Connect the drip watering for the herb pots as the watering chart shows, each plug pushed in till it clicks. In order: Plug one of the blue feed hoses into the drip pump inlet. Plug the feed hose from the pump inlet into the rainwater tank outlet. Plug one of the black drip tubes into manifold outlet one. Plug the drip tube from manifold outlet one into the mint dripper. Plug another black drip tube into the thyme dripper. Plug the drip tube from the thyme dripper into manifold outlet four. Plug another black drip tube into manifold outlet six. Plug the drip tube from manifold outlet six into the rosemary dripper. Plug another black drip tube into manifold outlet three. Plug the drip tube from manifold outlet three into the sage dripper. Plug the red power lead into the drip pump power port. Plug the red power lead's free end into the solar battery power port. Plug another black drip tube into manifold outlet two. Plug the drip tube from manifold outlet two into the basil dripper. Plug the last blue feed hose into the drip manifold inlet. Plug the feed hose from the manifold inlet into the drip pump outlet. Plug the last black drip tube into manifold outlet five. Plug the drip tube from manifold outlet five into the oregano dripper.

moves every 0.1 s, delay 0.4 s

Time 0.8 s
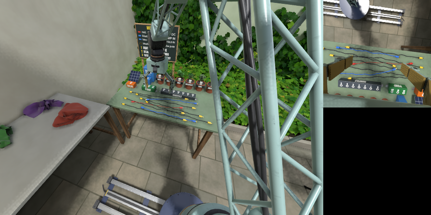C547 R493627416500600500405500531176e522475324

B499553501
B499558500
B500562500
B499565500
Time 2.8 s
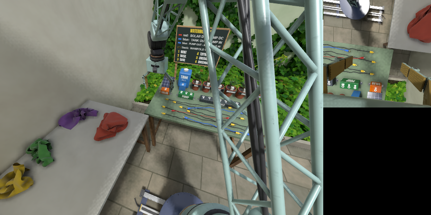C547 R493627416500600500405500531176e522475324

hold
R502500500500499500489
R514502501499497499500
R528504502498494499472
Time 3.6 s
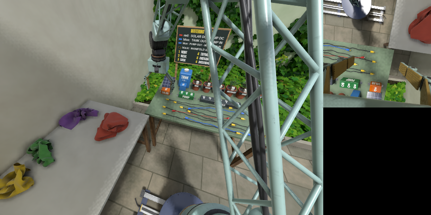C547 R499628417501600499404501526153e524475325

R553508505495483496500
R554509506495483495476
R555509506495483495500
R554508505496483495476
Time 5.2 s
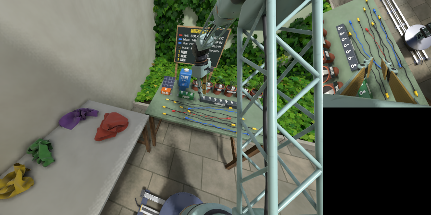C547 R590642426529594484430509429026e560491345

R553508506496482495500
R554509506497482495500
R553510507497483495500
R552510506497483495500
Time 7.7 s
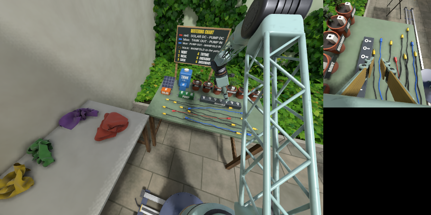C547 R644662433546586481466498406026e584513359

R487500501496518500500
R487500500496519500500
R488500500497520500500
R488501500497519500500
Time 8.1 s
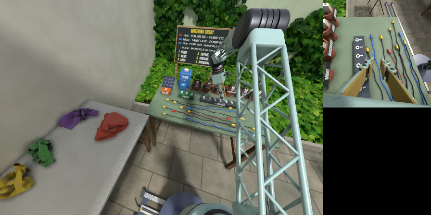C547 R637662433539585466441494419026e583523365

R488500500496519500500
R488500500496519501500
R488500500497519501500
R488500500497519500500
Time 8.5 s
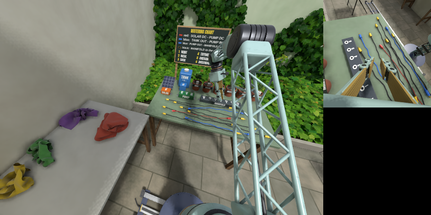C547 R631661433526584452419492442026e586537372

R488501500496519500500
R488501500496520501500
R489500499497520501500
R489499499497519501500
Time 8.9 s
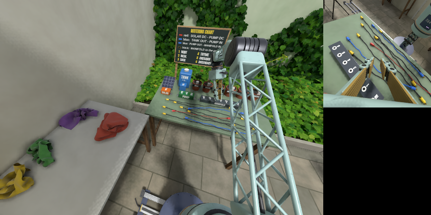C547 R626661434513582444407490464026e588545374

R488500500497519502500
R488501500497520502500
R489500499497520501500
R489500499497520501500
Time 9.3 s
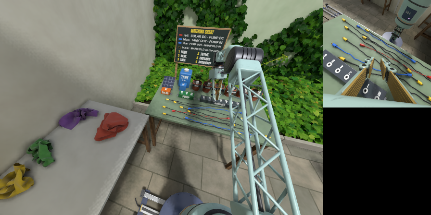C547 R620661434496579439401490494026e594557377

R488499500497519501500
R488499500497519502500
R488499500497520502500
R488499499498520501500
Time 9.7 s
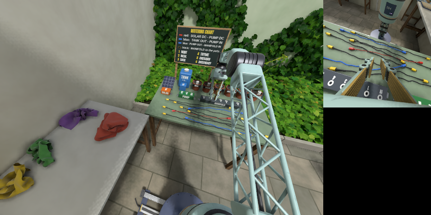C547 R615661434478577440403491523026e600561376

R487499500498520501500
R488499500498520501500
R489501501498520501500
R487500500499520501500
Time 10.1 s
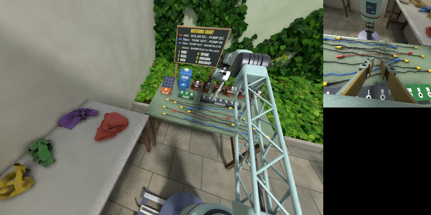C547 R609660434462574445413492549026e604560374

R487501500499520500500
R487501499499520500500
R487501500499519500500
R487503500499519500500
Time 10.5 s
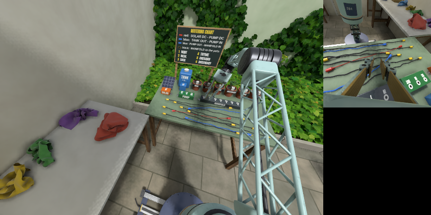C547 R603661434448573455431494572026e609552370

R486504500498520500500
R487507499498520500500
R488510499499518500500
R491514499500513500500
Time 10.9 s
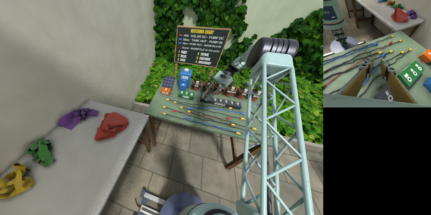C547 R598661434438572467450497587026e611544367

R494515499500507499500
R497513499500503499500
R498509500
R499505500
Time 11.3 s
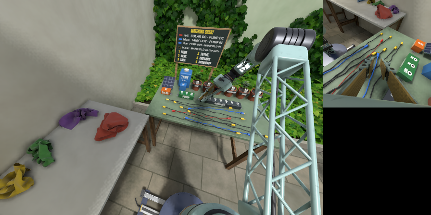C547 R592666433431570483476500597026e613535362

R499503500
hold
hold
hold
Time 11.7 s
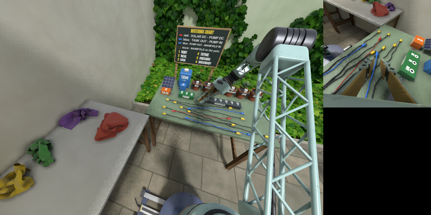C547 R591670433431571485479500598026e613535362

R490505497500500502495
R479511494499500504500
R469518492499500505500
R466520491499501506500
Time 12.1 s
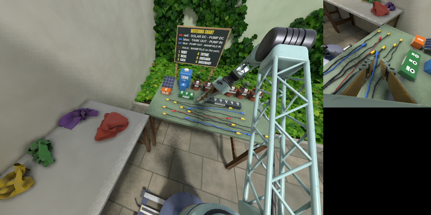C547 R591670433431571485479500598026e613535362

R469521492499501506500
R475521494499500505500
R484519496499500504500
R492515498
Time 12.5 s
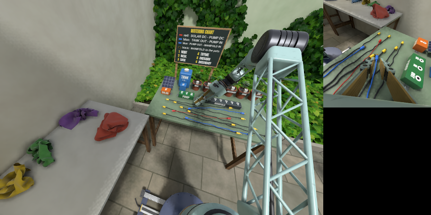C547 R579677430426566485479500598021e610539365

R497510499
R498506500
hold
hold
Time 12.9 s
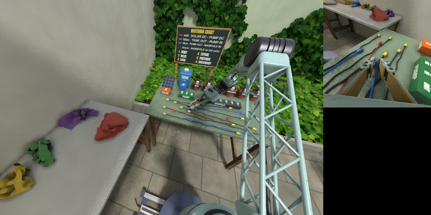C547 R571685428423561483479500598021e608545368

R500500500500500500479
hold
hold
hold
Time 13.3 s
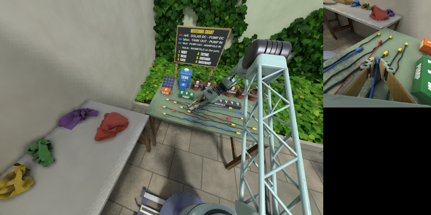C547 R571687428423561484479500598021e608546369

hold
hold
R499487501502500497500
R497475501503499494500
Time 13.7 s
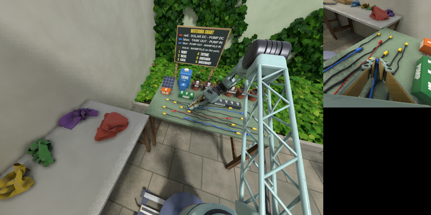C547 R571687428423561484479500598014e608547369

R492468494505497489500
R485470489506496486500
R480470483506495485500
R478473481507494483500
R478476487507494482500
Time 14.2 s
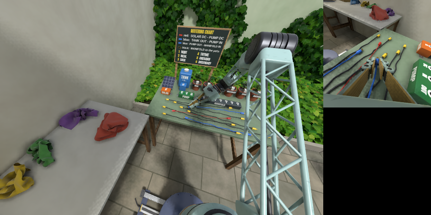C547 R569679427427567486478497598014e603534365

R481476501507494482500
R488480515507494482500
R495486524507494482500
R500491528508494482500
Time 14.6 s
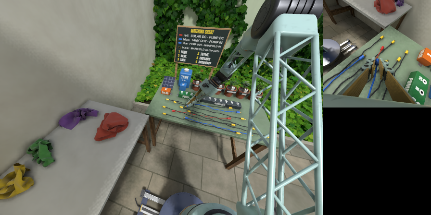C547 R560667421445583492471491595014e587507354

R502493530509495482500
R502494529509496481500
R502495528510496481500
R502496528510495481500
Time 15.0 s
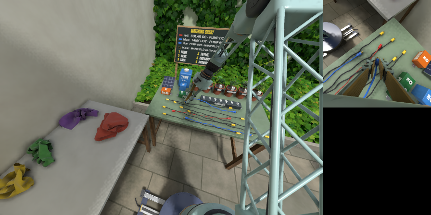C547 R557660429468595497460489591014e572497349

R502496528510495481500
R501497528510496481500
R501497528510496481500
R502497527510495481500
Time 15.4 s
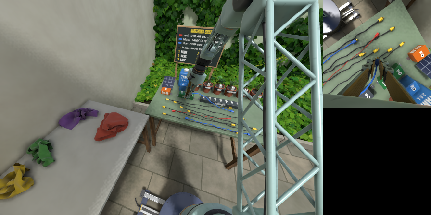C547 R558658441492599508451489587014e560494348

R503498527509495482500
R503500528509496483500
R503503529510496483500
R504505530510496482500
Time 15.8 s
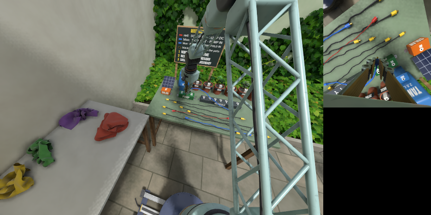C547 R559657451512597519444491582014e552494348

R505511530510496482500
R507518529509496483500
R506521522507497488500
R505520512
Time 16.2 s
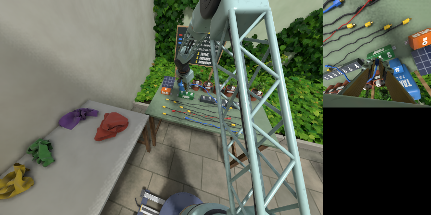C547 R560657464534588533436496577014e540500353

R504516505503499498500
R503511503
R502506501
R501503501
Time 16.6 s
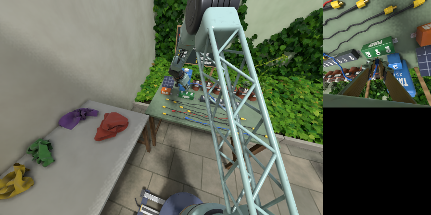C547 R562664473546579540433501574014e535509359

hold
hold
R501500500
hold
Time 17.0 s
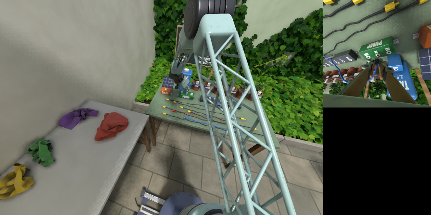C547 R563669474546578542433500574014e535513361

hold
R501500500
hold
hold
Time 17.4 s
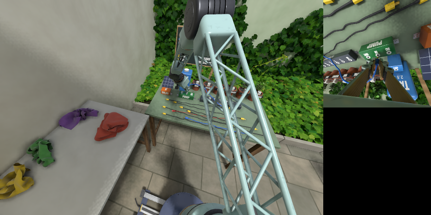C547 R563669474546578542433500574014e535513362

hold
hold
hold
hold
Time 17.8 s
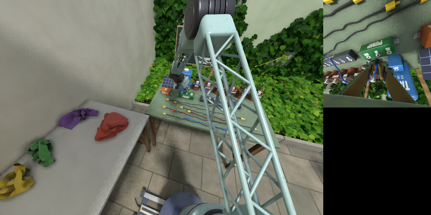C547 R564669474546578542433500574014e535513362

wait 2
R499504500
R499507500
R499509500
R500509500
R500509500
R500509500
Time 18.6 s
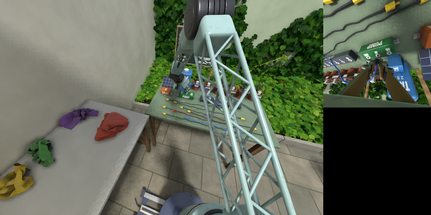C547 R563670474546578542433500574014e535515362

R500509500
R500509500
R500509500
R500508500
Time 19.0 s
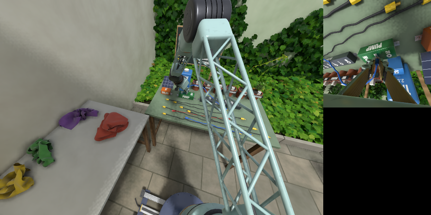C547 R563674474546578542433500574014e534517364

R500506500
hold
hold
R500504499
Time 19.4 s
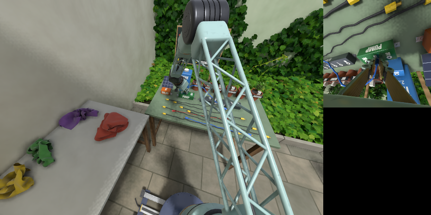C547 R563675474547577543433500574014e534518365

R500502499499500501514
R500501500499500501511
R500501499499500501500
hold
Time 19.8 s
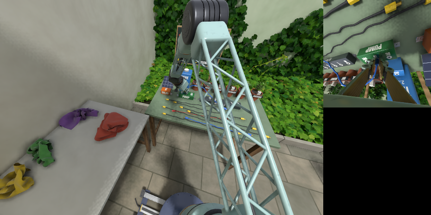C547 R563675474547577543433500574014e534518364

R501500500
hold
hold
hold
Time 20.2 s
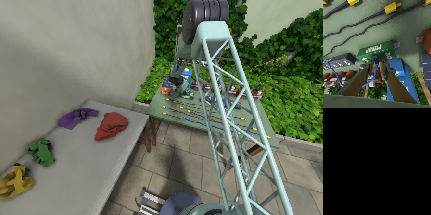C547 R563675474546578542433500574026e534518364

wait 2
R494489495
R490478489499499500500
R492467481495495501500
R499467475489491502500
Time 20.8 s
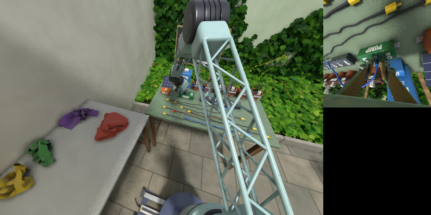C547 R563675474546578542433500574026e534518364

R510469470487489502500
R517475469486488502500
R523483471485488502500
R524486473485488502500
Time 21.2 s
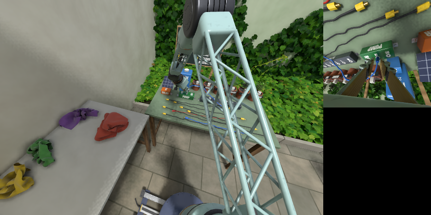C547 R561665468544580541429503570026e535505356

R525488474485488502500
R525488475485488502500
R525489476485488502500
R526490478485488502500
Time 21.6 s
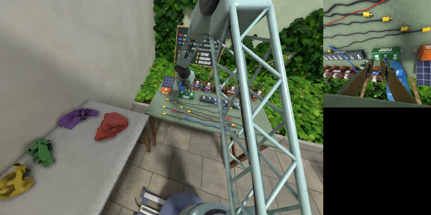C547 R568655455536587533417513554026e545493347

R528490479485488502500
R529492481485488502500
R531494485485488502500
R532495488485488502500
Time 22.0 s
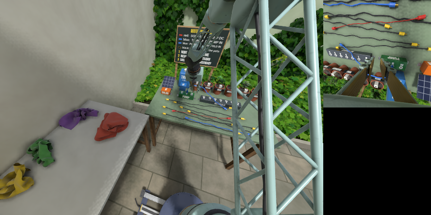C547 R577650446529593523409520537026e553488343

R534498493486488501500
R535500496486487501500
R536502500486487501500
R536504504486488501500
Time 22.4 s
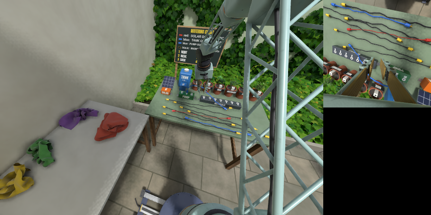C547 R591646437524597507403523512026e565488342

R536506508486488500500
R536507510486487500500
R537508510487487500500
R538509511487487500500
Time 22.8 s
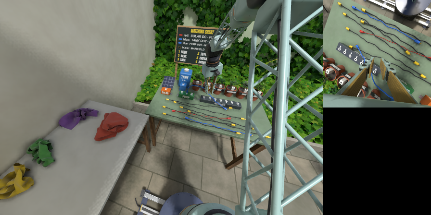C547 R606645436521597492403520488026e574497349

R538511511487487500500
R539513511487487500500
R539519510487487499500
R536525508487487499500
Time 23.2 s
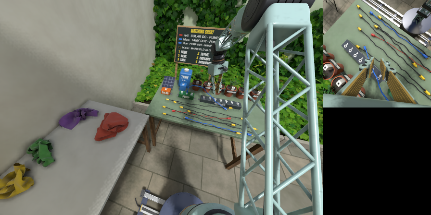C547 R620647439522595478406514469026e581509357

R525527503491491498500
R512523498496496498500
R504515497
R502511499
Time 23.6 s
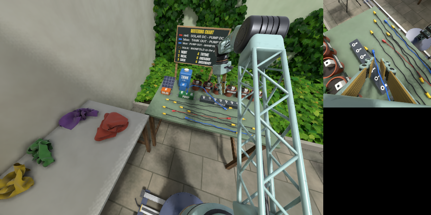C547 R638654444525589463415502448026e591538371

R501506499
R500502500501499499500
hold
hold
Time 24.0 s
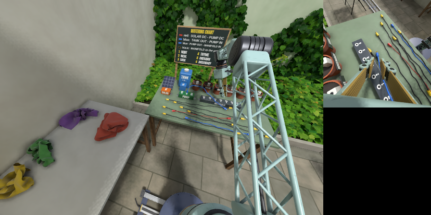C547 R643661444527587459418499443026e592544373

hold
hold
hold
hold
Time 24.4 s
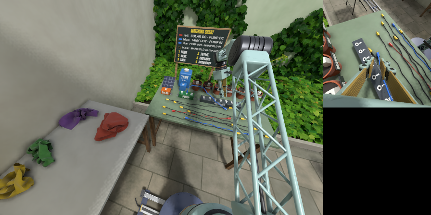C547 R644663444529587460418500442026e592544373

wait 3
R505508491500496500474
R512517481500492500500
R519525472500488500500
R521528470500485500500
R518530474501486501500
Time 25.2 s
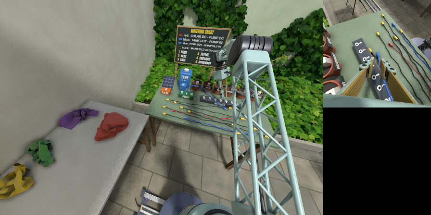C547 R644664443530587460420500440026e592542372

R513528483501490501500
R507524492500495500500
R502519499
R500512501
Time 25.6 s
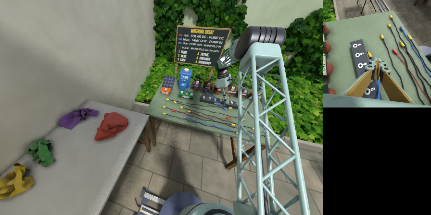C547 R653677431537587466433500426000e595534368

R501506501
R501502501501500500500
R500502499
R498502494
